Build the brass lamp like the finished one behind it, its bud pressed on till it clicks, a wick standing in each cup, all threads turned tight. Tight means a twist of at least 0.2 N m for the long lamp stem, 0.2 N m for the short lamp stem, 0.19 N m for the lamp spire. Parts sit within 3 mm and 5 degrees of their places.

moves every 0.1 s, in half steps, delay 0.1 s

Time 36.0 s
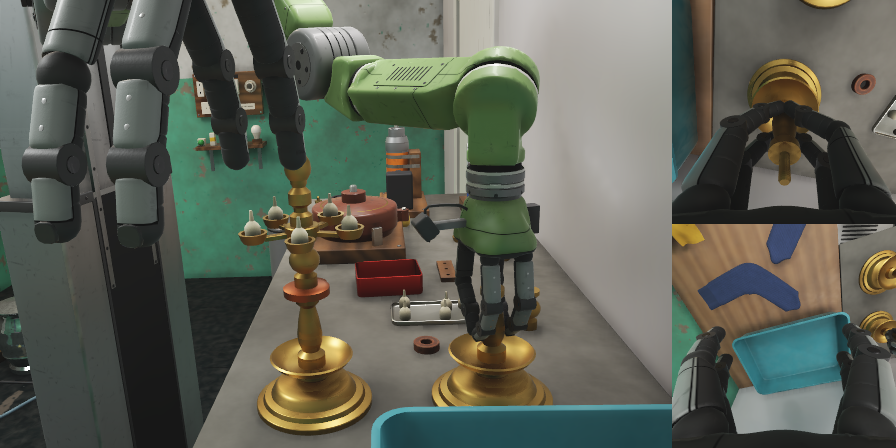C516 R483513320500600500530500595126t518426647i518574647m482574647r482426647e450477386 L539576404499600500492500600000t519506645i518494647m482495646r482506646e496503467

L497496504498610500500r500478488
L497496504498610500500i500524487e500504498
L499496504500608498500
L499494504500608498500
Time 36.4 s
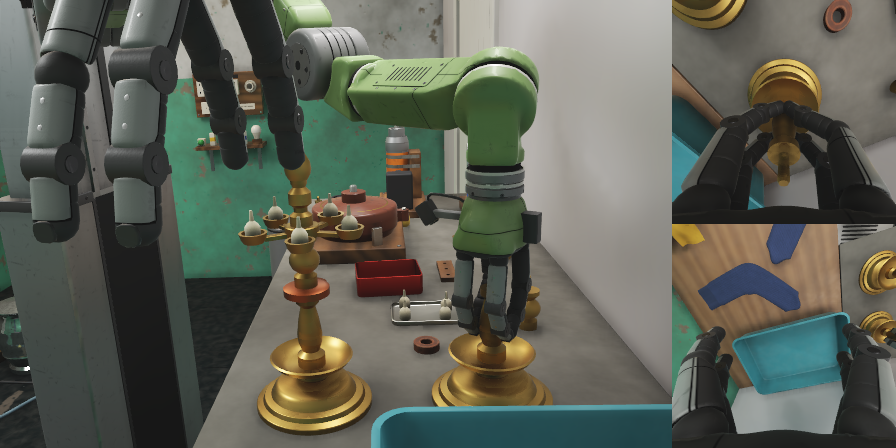C516 R483513320500600500530500595126t518426647i518574647m482574647r482426647e450477386 L539576404500600499568501574000t519505645i518494647m482496646r482506646e496503468

L499494504500610500500
L499496504500610500500
L499496504498610500500
L499494504498610500500
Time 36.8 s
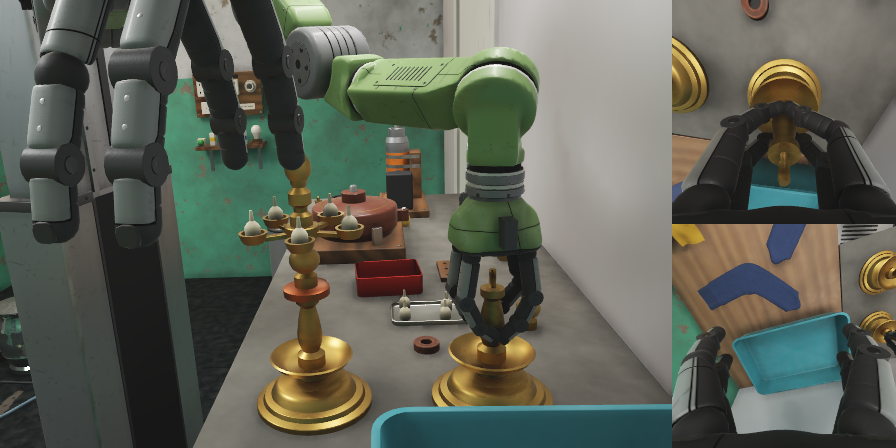C516 R483513320500600500530500595126t518426647i518574647m482574647r482426647e450477386 L539576404499600500600501501000t519505645i518494647m482496646r482506646e496503467

L500494502500608498500
L500496502500608498500
L500496502498608500500
L500494502498610500500
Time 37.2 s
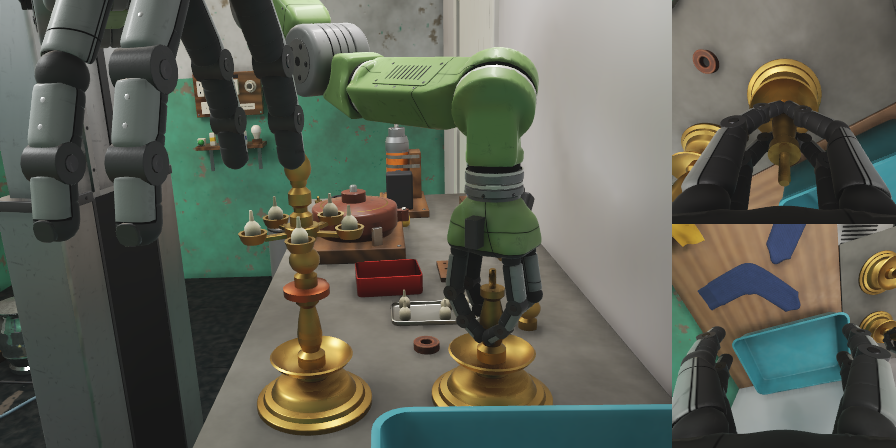C516 R483513320500600500530500595126t518426647i518574647m482574647r482426647e450477386 L539576404500600500569500427000t519505645i518494647m482496646r482506646e496502467

L500494502498610500500
L500496502500610500500
L500496502500610500500
L500494502498610500500
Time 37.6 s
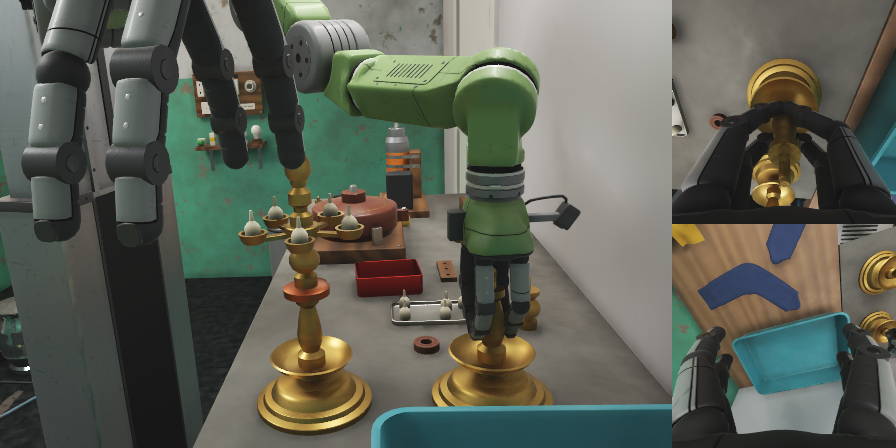C516 R483513320500600500530500595126t518426647i518574647m482574647r482426647e450477386 L539576404499600500493500400000t519505645i518494647m482496646r482506646e496501467

L498494502498608500500
L498496502498608500500
L498496502498610500500
L498494502500610498500t499492495i500518490m500515491r500483491
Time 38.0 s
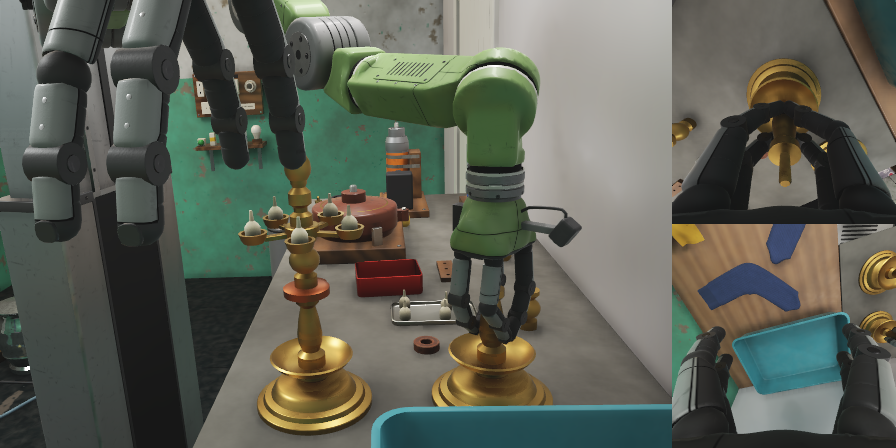C516 R483513320500600500530500595126t518426647i518574647m482574647r482426647e450477386 L539576404499600500422499437000t519505645i518494647m482496646r482506646e496500467

L498494502500602498500t499502499i500503496m500501497r500497497
L498496502500536500500t499511501i500490500m500489501r500509500
L497494504500450502500t499512501i500488500m500486501r500511500
L499494504500402500500t500511502i500487501m500485502r500512501
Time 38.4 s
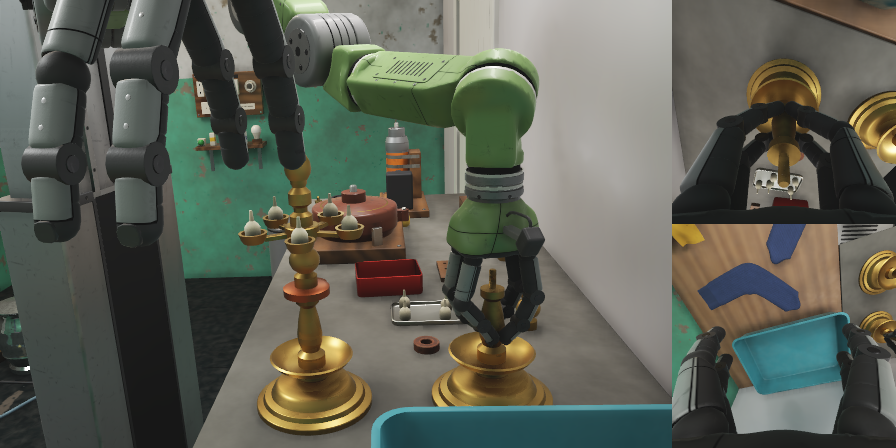C516 R483513320500600500530500595126t518426647i518574647m482574647r482426647e450477386 L539576404500600500403500476004t519511645i518490646m482491645r482510646e496499467

L499498504500390500500t500505501m500489501r500509501
L497500504500390500500i500497500m500497500r500503500
L499500504500392500500m500501500
L500500502500392500500i500501500m500503500
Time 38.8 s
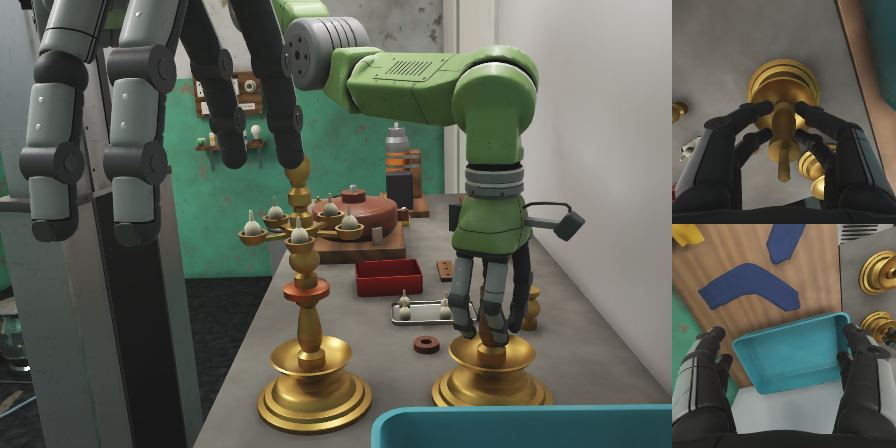C516 R483513320500600500530500595126t518426647i518574647m482574647r482426647e450477386 L539575404500600500451500413022t518519647i518481647m482479647r482519646e496500467

L498498502500390500500i500501500r500499500
L497498504500390500500t500499500
L497498504500392500500
L497500504500392500500
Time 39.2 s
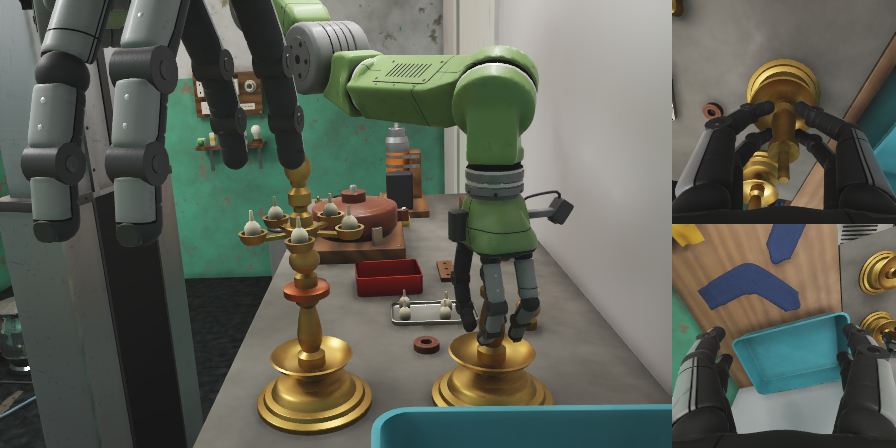C516 R483513320500600500530500595126t518426647i518574647m482574647r482426647e450477386 L539575404500600500531500405021t518518647i518482647m482482647r482519646e496501467

L500498502500390500500
L500498502500390500500
L499498504500392500500
L497498504500390502500
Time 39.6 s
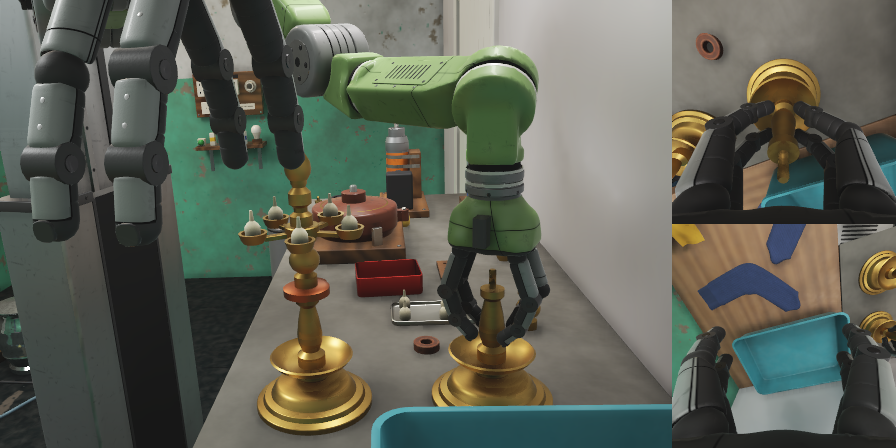C516 R483513320500600500530500595126t518426647i518574647m482574647r482426647e450477386 L539576404500600500591500458020t518518647i518482646m482482647r482518646e496502467

L497498504500390502500
L500498502500390500500
L500498502500392500500
L498498502500392500500
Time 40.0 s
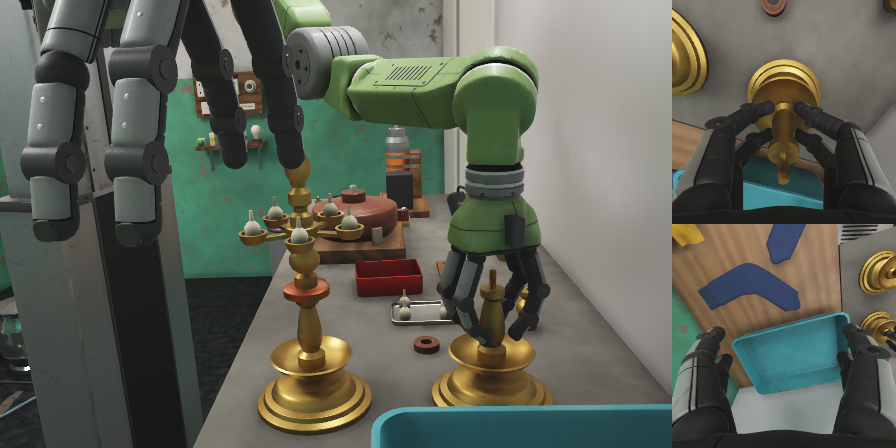C516 R483513320500600500530500595126t518426647i518574647m482574647r482426647e450477386 L539576404500600500592500538020t518518647i518482646m482482647r482518646e496503467

L498498502500392500500
L500498502500392500500
L499498504500390500500
L499500504500390500500
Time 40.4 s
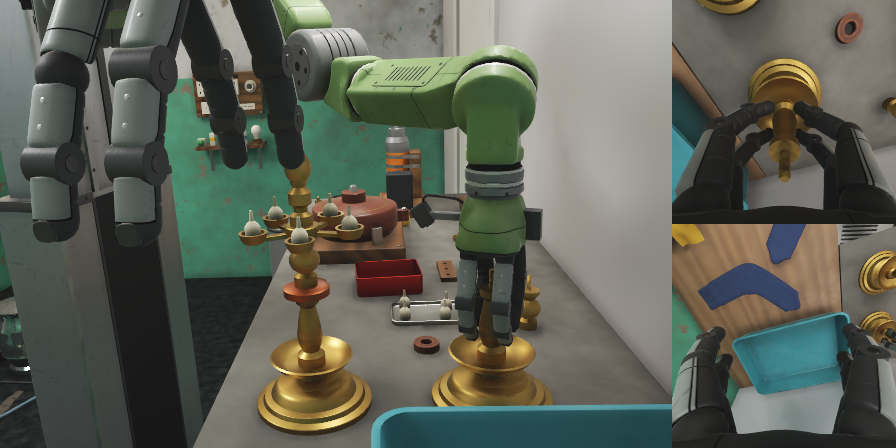C516 R483513320500600500530500595126t518426647i518574647m482574647r482426647e450477386 L539575404500600500535500594020t518518647i518482646m482482647r482518646e496504467

L498498502500390502500
L498498502500392502500
L499498504500392500500t500498500i500501500m500502500r500499500
L499498504500392500500t500495500i500505500m500505500r500496500
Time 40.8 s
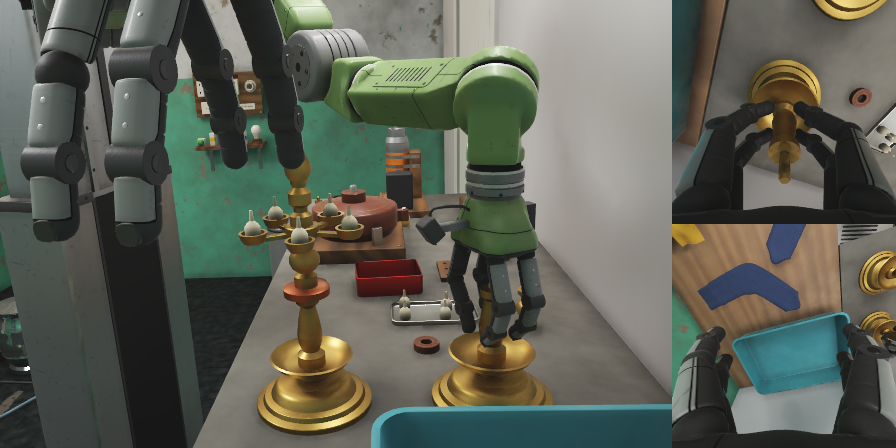C516 R483513320500600500530500595126t518426647i518574647m482574647r482426647e450477386 L539576404500600500455500589020t518518647i518482646m482482647r482518646e496504467

L497498504500394500500t500495500m500505500
L497498504500428500500t500495500i500505500m500505500r500496500
L498498502500472500500t500495500i500505500m500505500r500496500
L500498502t500495500i500505500m500505500r500496500
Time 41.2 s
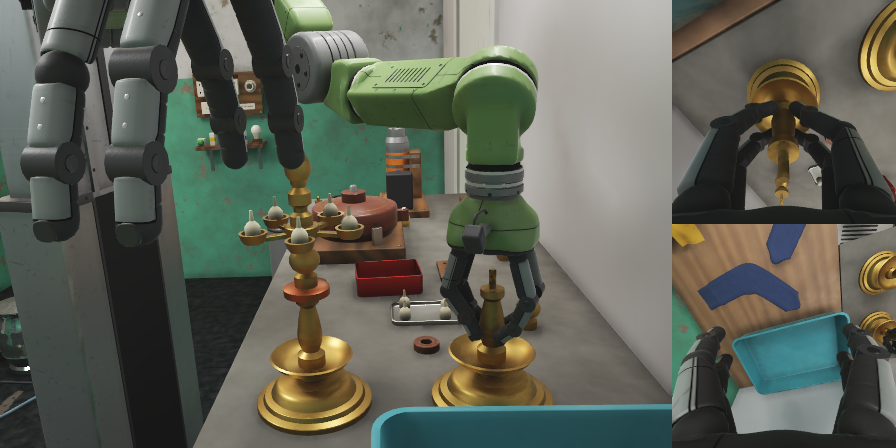C516 R483513320500600500530500595126t518426647i518574647m482574647r482426647e450477386 L539576404500600500411500546009t518512647i518487647m482487647r482514646e496505468

Lt500495500i500505500m500506500r500496500
L499498504500504500500t500499500i500505500m500501500r500496501
L499498504500536500500i500500499r500496500
L499500504498580500500t500494497i500507497m500508496r500494497
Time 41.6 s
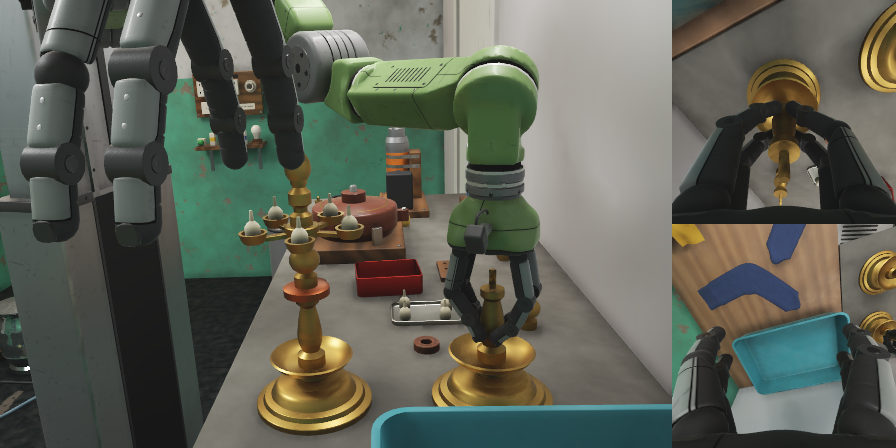C516 R483513320500600500530500595126t518426647i518574647m482574647r482426647e450477386 L539575404500600500413500549003t519509647i518490647m482490647r482511647e496504467

L498498502498604500500t500487494i500516492m500518492r500486492
L498498502500610500500t500483491i500524488m500524487r500479488
L498496502500608500500
L497496504498608500500m500520489
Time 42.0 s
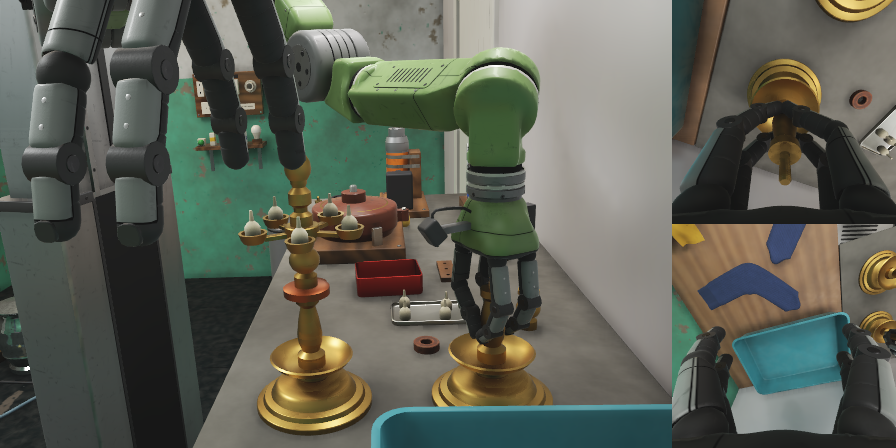C516 R483513320500600500530500595126t518426647i518574647m482574647r482426647e450477386 L539576404499600500471500596000t519503645i518492646m482496645r482507645e496504467

L497496504498610498500t499488494
L497494504500610498500
L499494504500610500500
L499496504500610500500
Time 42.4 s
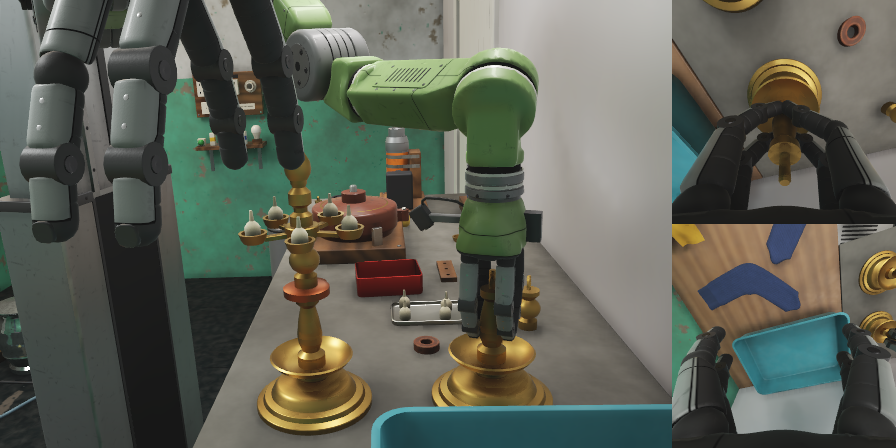C516 R483513320500600500530500595126t518426647i518574647m482574647r482426647e450477386 L539576404500600500551500586000t520503645i518492646m482496645r482507645e496504467

L499496504498608498500
L499496504498610498500
L499494504500610500500e503500496
L499496504500610500500
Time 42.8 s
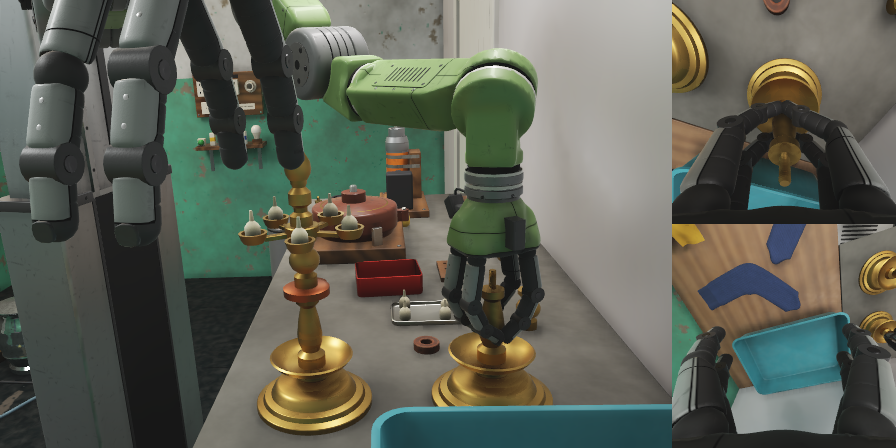C516 R483513320500600500530500595126t518426647i518574647m482574647r482426647e450477386 L539576404500600500598500521000t520503645i518492646m482496645r482507645e496503467

L499496504498610500500
L500494502498610500500
L500496502498608498500
L500496502498610498500
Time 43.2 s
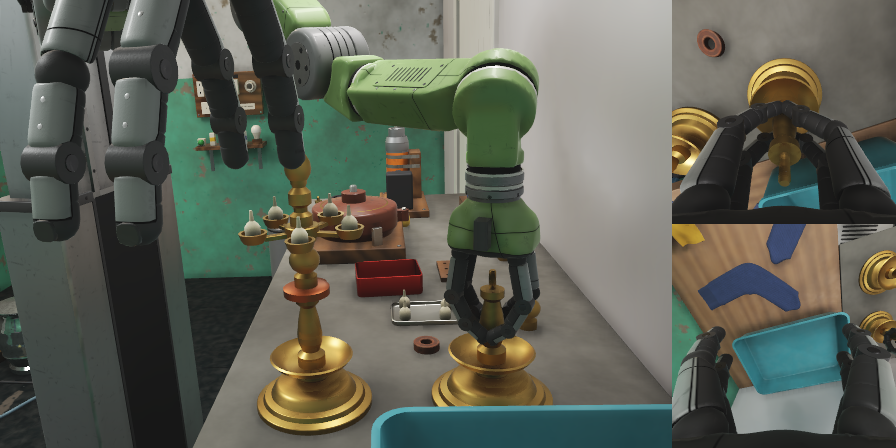C516 R483513320500600500530500595126t518426647i518574647m482574647r482426647e450477386 L539576404499600500582500443000t520503645i518492646m482496645r482507645e496503467

L500494502500610500500
L500496502500610500500
L500496502498608500500
L500494502498608500500
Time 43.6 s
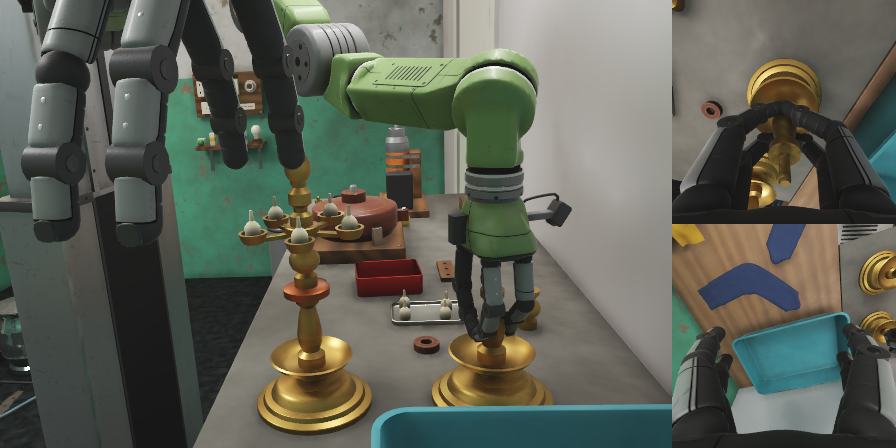C516 R483513320500600500530500595126t518426647i518574647m482574647r482426647e450477386 L539576404500600500513500401000t520503645i518492646m482496645r482507645e496502467

L500496502500610500500
L500496502500610500500
L498494502498610500500
L498496502498610500500
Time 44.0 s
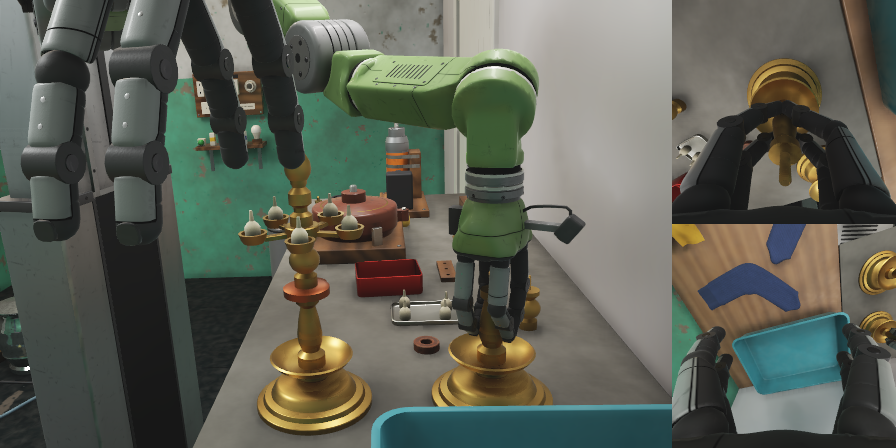C516 R483513320500600500530500595126t518426647i518574647m482574647r482426647e450477386 L539576404500600500437500423000t520503645i518492646m482496645r482507645e496501467

L498496502500610500500t499494496i500515492m500512493r500488494
L498496502500604500500t499509500i500498498m500495499r500503499
L498494502500536500500t499521502i500484501m500480502r500517502
L498494502500450500500t499522502i500480501m500478502r500520502
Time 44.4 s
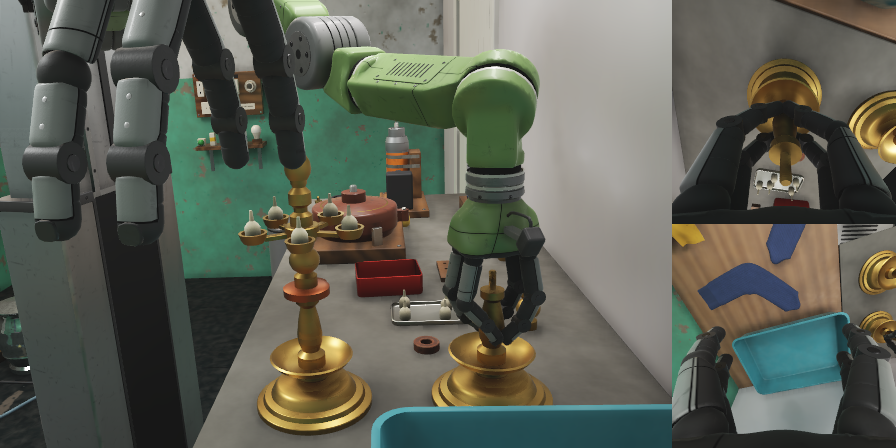C516 R483513320500600500530500595126t518426647i518574647m482574647r482426647e450477386 L539576404500600500401500486000t519507645i518492645m482494645r482508644e496500467

L498494502500406500500t499520501i500479501m500477501r500521502
L497500505500394500500t500508500i500490500m500489500r500510501
L499500504500392500500t500502500i500497500m500497500r500503500
L499500504500394502500i500501500r500499500
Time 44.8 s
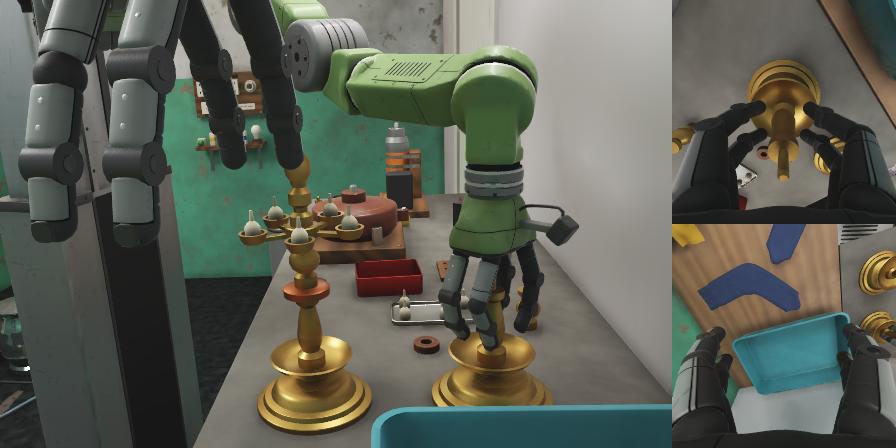C516 R483513320500600500530500595126t518426647i518574647m482574647r482426647e450477386 L539576404500600500432500426041t519529646i518471646m482471646r482528647e496501467

L500496502500394502500
L497498504500394500500t500499500
L497498504500394500500
L497498504500394500500
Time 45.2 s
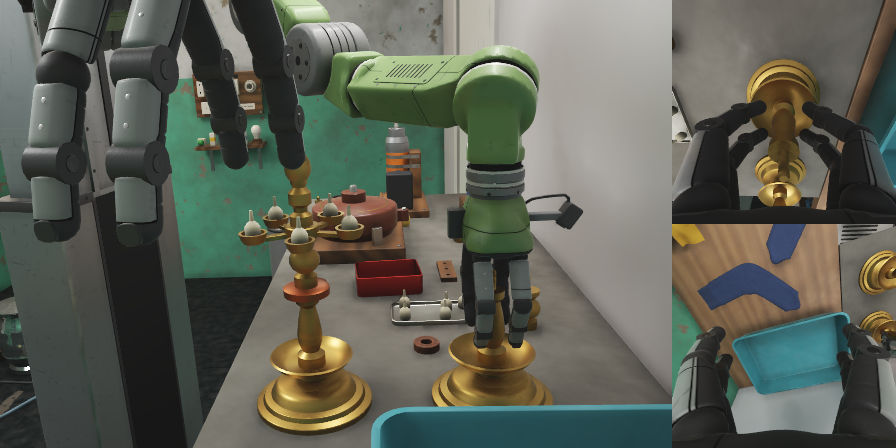C516 R483513320500600500530500595126t518426647i518574647m482574647r482426647e450477386 L539576404500600499506499400039t519527647i518472646m482473647r482528647e496502467

L500496502500394500500
L497498504502396500500
L498498502500394500500
L500498502500394500500
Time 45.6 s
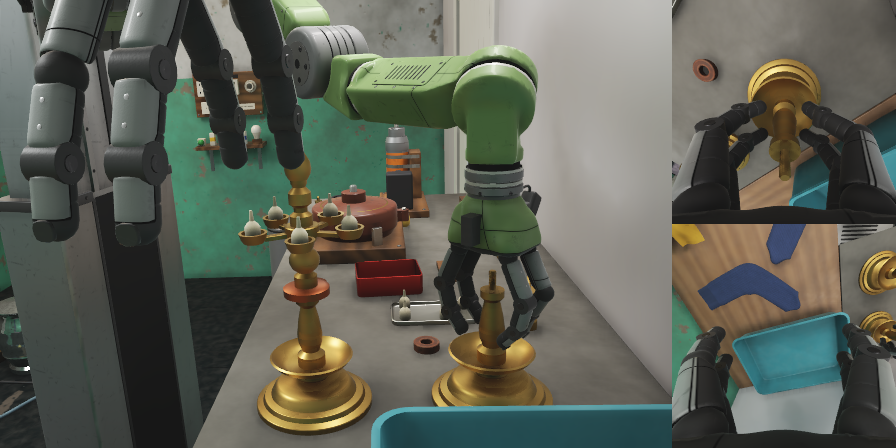C516 R483513320500600500530500595126t518426647i518574647m482574647r482426647e450477386 L539575404500600500576500435038t519527647i518472646m482473647r482527647e496503467

L500498500500394502500
L501496494500394500500
L501498494500396500500
L505496495500396500500
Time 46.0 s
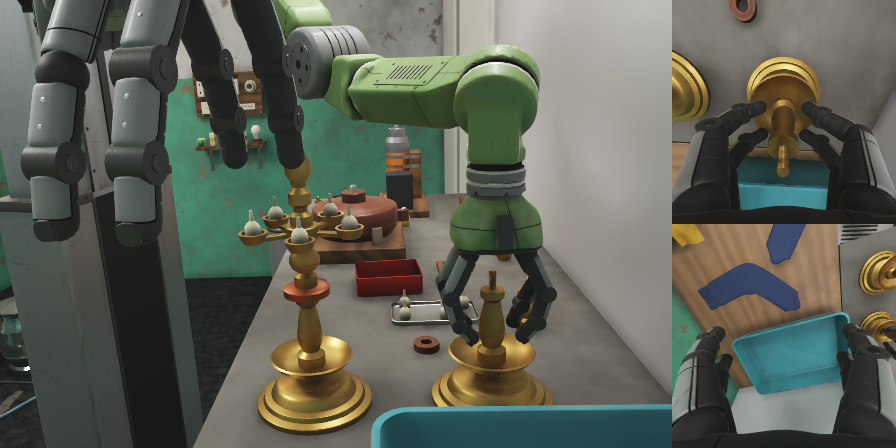C516 R483513320500600500530500595126t518426647i518574647m482574647r482426647e450477386 L540575403500600500600500509038t519527647i518472646m482473647r482527647e496503467

L509498498500394500500
L512498500500394500500
L513498505500394500500
L513496509500394500500t500498500i500501500m500502500r500498500
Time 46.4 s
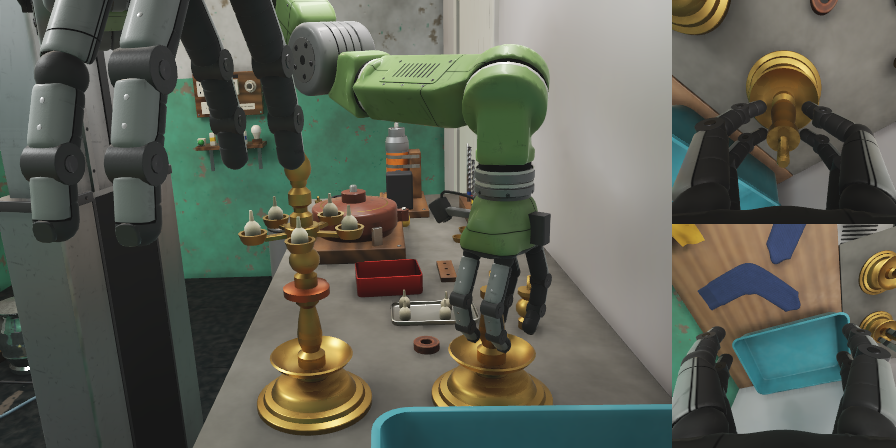C516 R483513320500600500530500595126t518426647i518574647m482574647r482426647e450477386 L542575402500600500563500577038t519527647i518472646m482473647r482527647e498502465

L507496514500394500500t500499500
L505496515498396500500t500494498i500508498m500509498r500491498
L501498515500430500500t500497500i500503500m500503500r500497500
L498498508500472500500t500496499i500505499m500505499r500495499
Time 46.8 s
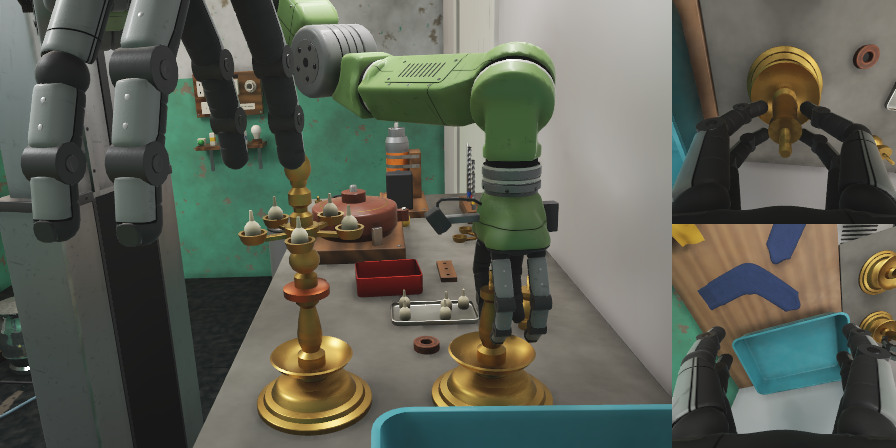C516 R483513320500600500530500595126t518426647i518574647m482574647r482426647e450477386 L544575404500600500492500600031t519524646i518476646m482477646r482523646e498503466

Lt500502501i500498501m500499501r500501501
Lt500501501i500500501
Lt500500501m500500501r500500501
Lt500496500i500504500m500504500r500496500
Lt500495500i500505500m500505500r500495500
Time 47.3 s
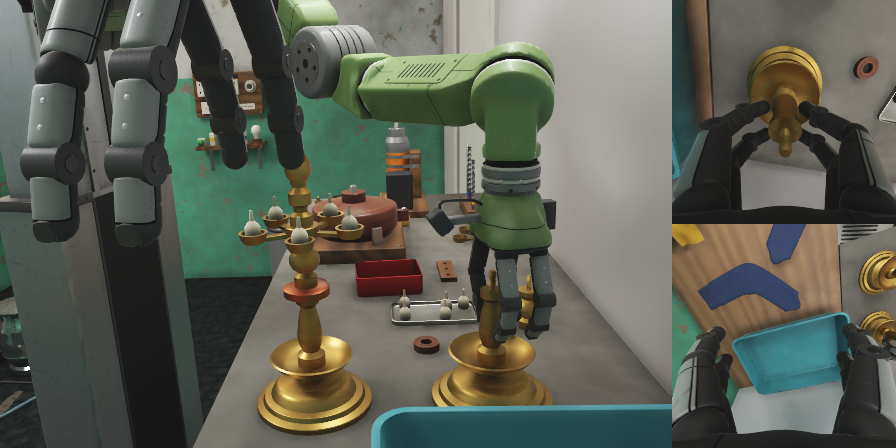C516 R483513320500600500530500595126t518426647i518574647m482574647r482426647e450477386 L544575404500600500487500599030t519523647i518477647m482478647r482522647e498503467

Lt500495500i500505500m500505500r500495500
Lt500501500i500499500m500505500r500495500
Lm500505500r500495500
Lm500505500r500495500
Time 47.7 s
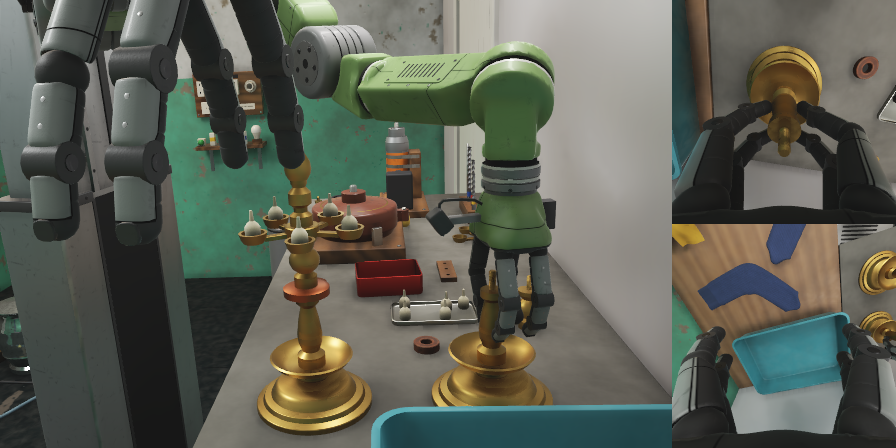C516 R483513321500600500530500595126t518426647i518574647m482574647r482426647e450477386 L544575404500600500487500599027t519521647i518479647m482484647r482516647e498503467

Lm500505500r500495500
Lm500505500r500495500
Lt500499500m500505500r500495500
Lm500505500r500495500
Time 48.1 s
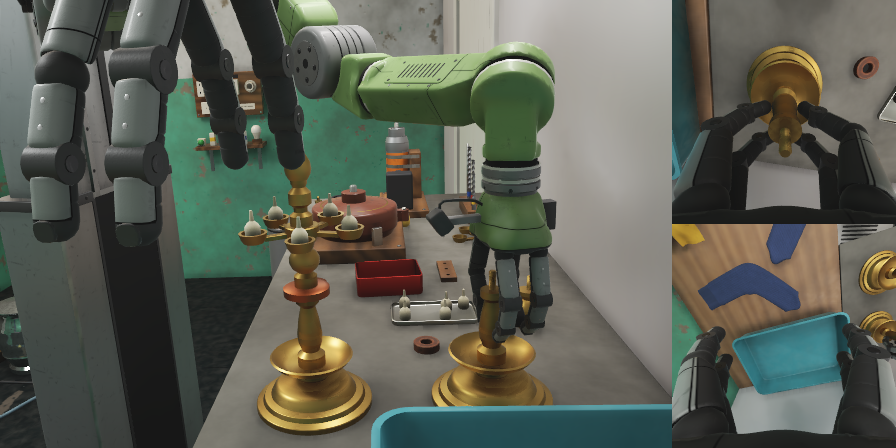C516 R483513320500600500530500595126t518426647i518574647m482574647r482426647e450477386 L544575404500600500487500599028t519522647i518478647m482490647r482511647e498503467

Lm500505500r500495500
Lt500494498i500508498m500507497r500493497
Lt500474489i500535483m500532479r500468479
Lt500460475i500552462m500548455r500452455
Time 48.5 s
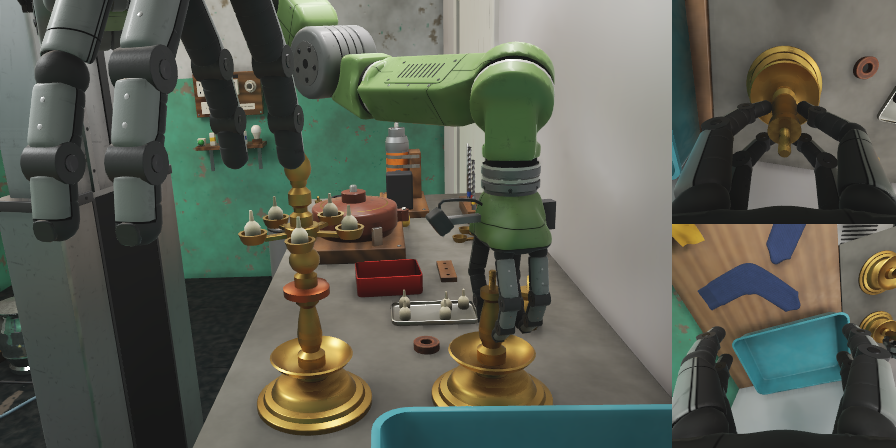C516 R483513320500600500530500595126t518426647i518574647m482574647r482426647e450477386 L544575404500600500487500599025t519520646i518480646m482494646r482506646e498503467

Lt500455468i500556450m500551443r500449443
L500498502500502500500
L498498498500530500500i500556451r500450445
L500498492498564500500m500550445
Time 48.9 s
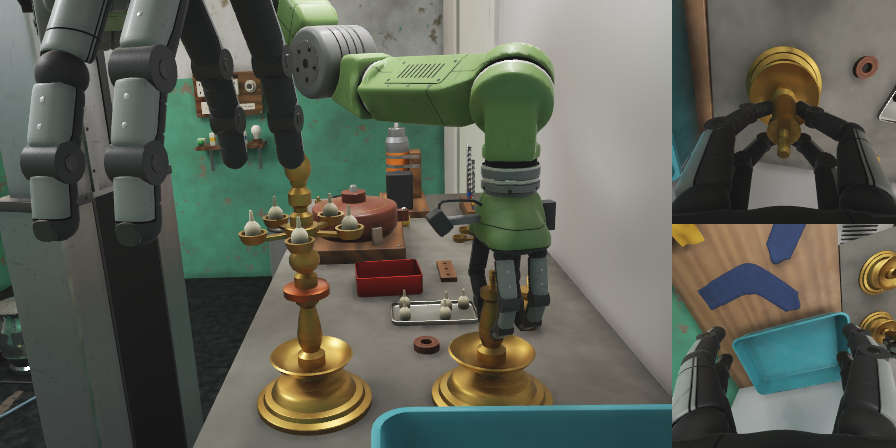C516 R483513320500600500530500595126t518426647i518574647m482574647r482426647e450477386 L544575404500600500490500600020t519517645i518481645m482496645r482504644e498503467

L496498489498582500500
L494498489500586500500
L492498490500588500500
L490498490500588500500
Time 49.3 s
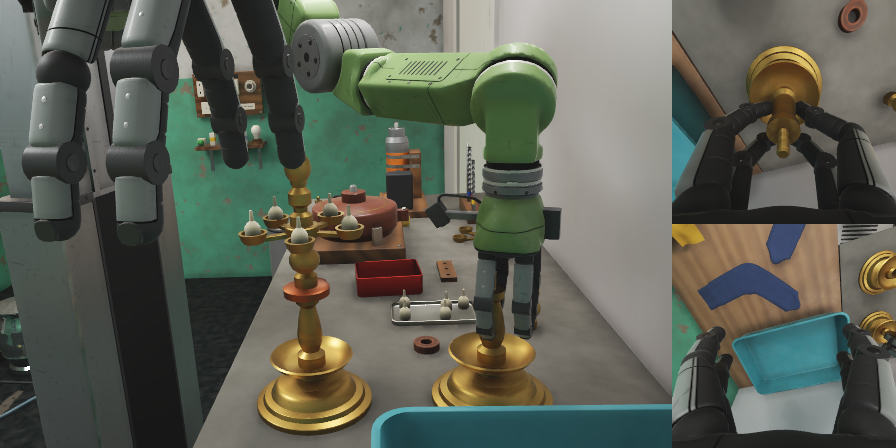C516 R483513320500600500530500595126t518426647i518574647m482574647r482426647e450477386 L543575402500600500549500587020t519517645i518481645m482496645r482504644e499501465

L487498493500586500500
L487498495500586500500
L484500497500588500500
L484504501498588500500
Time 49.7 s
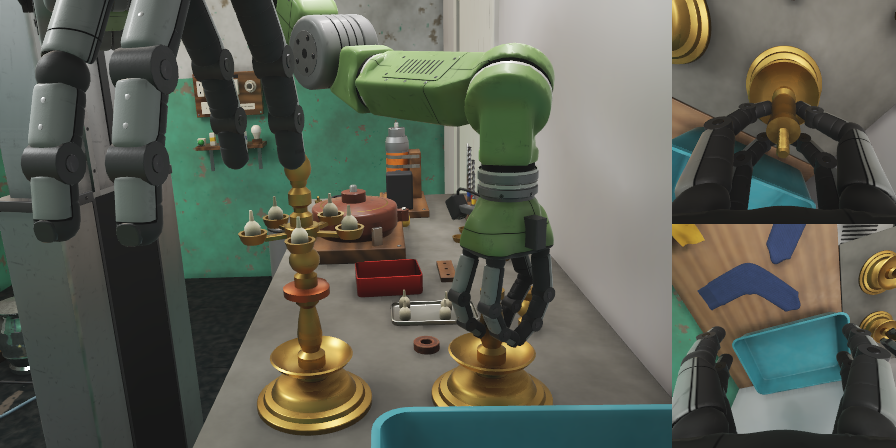C516 R483513320500600500530500595126t518426647i518574647m482574647r482426647e450477386 L541575400500600500592500539020t519517645i518481645m482496645r482504644e498500463

L483508505498588500500
L480512506500586500500
L482514511500586500500
L481514513500586500500
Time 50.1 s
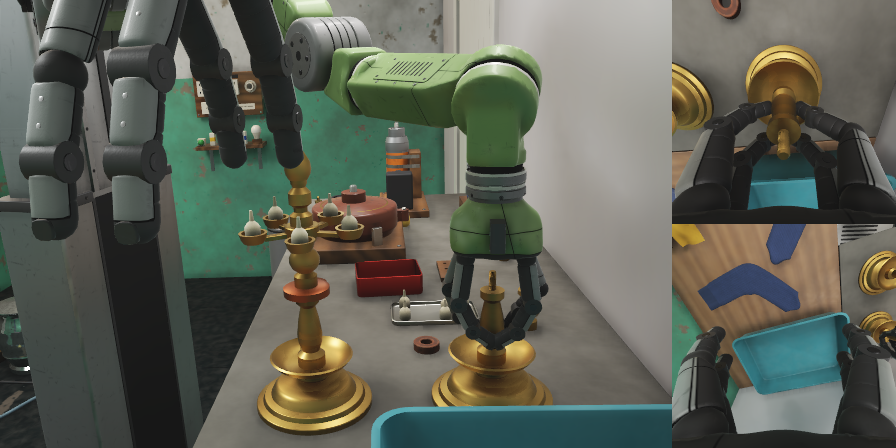C516 R483513321500600500530500595126t518426647i518574647m482574647r482426647e450477386 L538575399500600499596500474020t519517645i518481645m482496645r482504644e497500464

L485514513500572500500
L487514512500552500500
L489514512500542500500
L491514513500538502500
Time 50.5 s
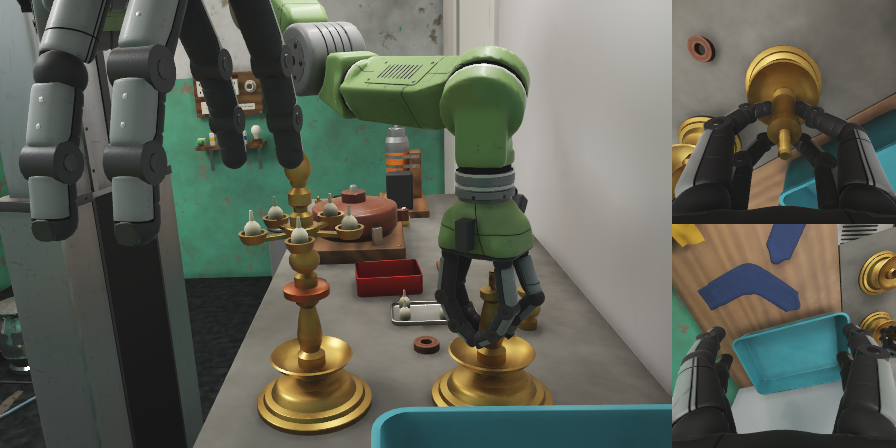C516 R483513321500600500530500595126t518426647i518574647m482574647r482426647e450477386 L536575400501600499573499431020t519518645i518482645m482496645r482504644e495502465

L491514513502538502500
L491514513502540502500
L493514513500540502500
L493514513500538502500
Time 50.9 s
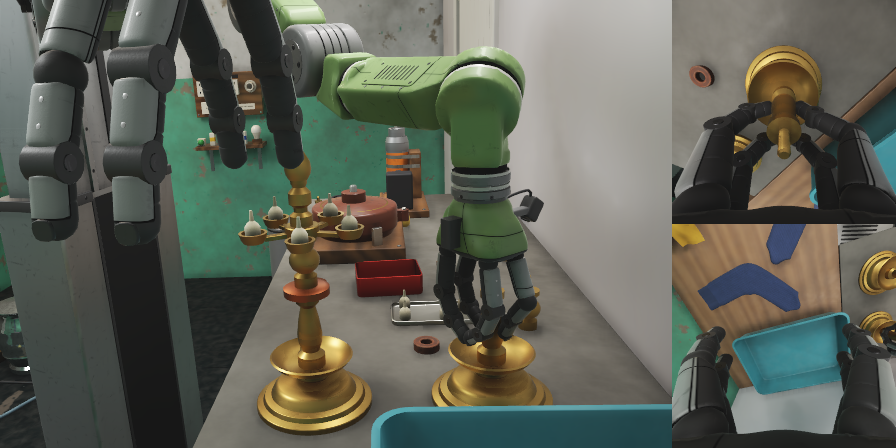C516 R483513321500600500530500595126t518426647i518574647m482574647r482426647e450477386 L535575401501600500549500413020t520517645i518481645m482496645r482504644e494502466

L493514513500530502500t498458471
L500500502500496500500
hold
L500500500
